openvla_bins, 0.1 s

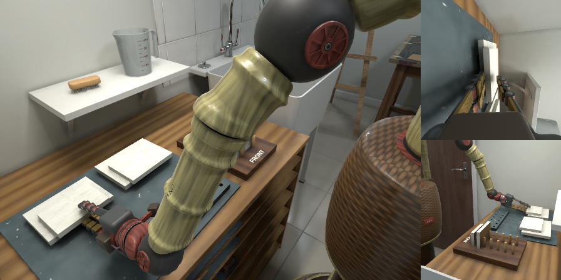R -302 181 651, -77 -7 64, -25 -88 -40, 30. Base. Camera 1310, -1 -83 -56

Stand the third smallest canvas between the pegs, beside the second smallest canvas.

128 125 126 128 128 128 58 128 128 128
